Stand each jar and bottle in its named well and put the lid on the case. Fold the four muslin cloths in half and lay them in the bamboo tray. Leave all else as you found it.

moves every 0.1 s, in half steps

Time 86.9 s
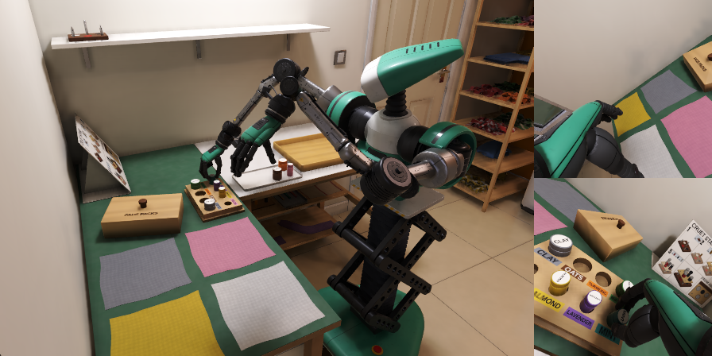C528 R437684606499600499409498459022t516527625i525562626m506564626r490543556l478542551e518578622 L489608478499600500586501550096t515512623i521394624m504394625r487393622l472396602e571607451

Rt500499500i500503500m500503500
Rt500498500i500503500m500503500
Rt500492500i500509500m500508500r500498504l501498502
Rt500494500r500499504l501497503
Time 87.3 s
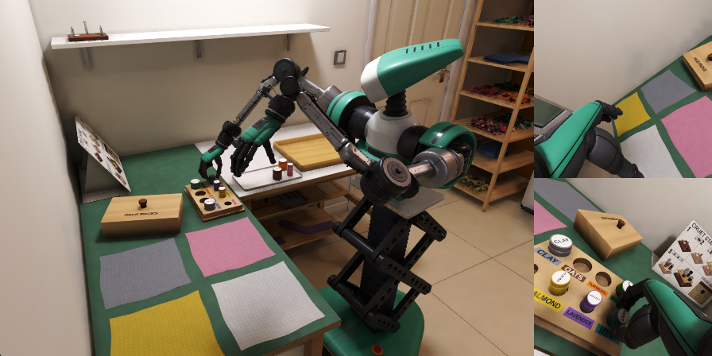C528 R437684606499600499409498459033t516522625i524570626m506571626r490542558l479540552e518578622 L489608478499600500586501550096t515512623i521394624m504394625r487393622l472396602e571607451

Ri499506500r500498507l500498505
hold
Rr500500504l500500502
Rm501500500r500500502l501500502
Rr500500502
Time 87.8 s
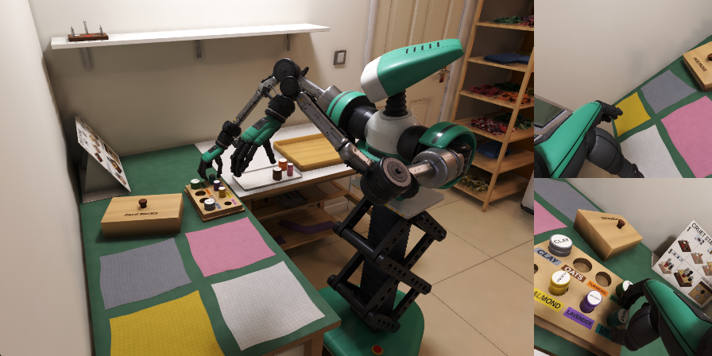C528 R437684606499600499409498459039t516520625i524573626m506574626r490541564l478539556e518578622 L489608478499600500586501550096t515512623i521394624m504394625r487393622l472396602e571607451

Rl501500502
Rr500500502
Rl500500502
hold
R500492500
R500480500
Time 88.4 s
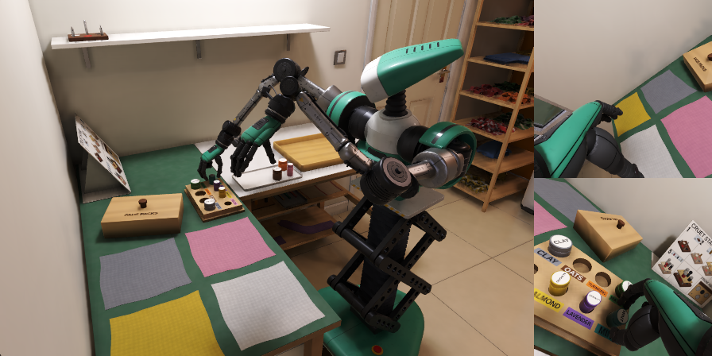C528 R437684606499600499409498459039t516520625i524573626m507574626r490541566l478539560e518578622 L489608478499600500586501550096t515512623i521394624m504394625r487393622l472396602e571607451

R500464500
R502450500
R512446502502500500500t499496500i500505500m500504500
R528452512t499491500i500510500m500509500
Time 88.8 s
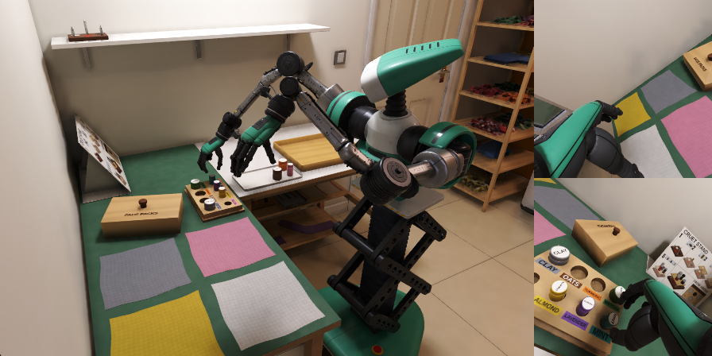C528 R439674606498600499409498460043t515518625i524576626m507576626r490541566l478539560e521571618 L489609478499600500586501550096t515512623i521394624m504394625r487393622l472396602e571607451

R545466519500498498500
R556482524500496498500m500505499
R560494526
R560498525500498498500
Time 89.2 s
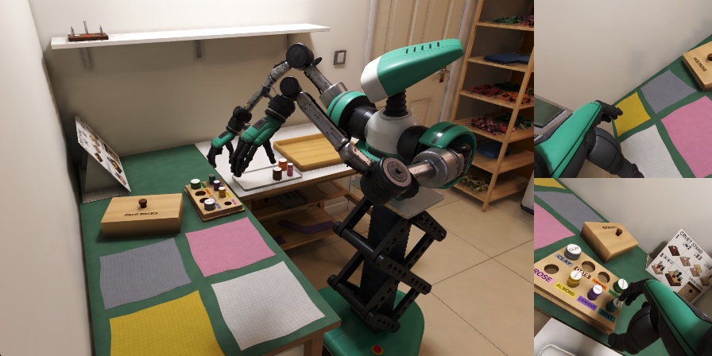C528 R451670611498600500409499458057t514511625i524583626m507583625r490541566l478539560e530564623 L489608478499600500586501550096t515512623i521394624m504394625r487393622l472396602e571607451

R551500521500498498500
R540500516
R524500511500498498500
R511498504
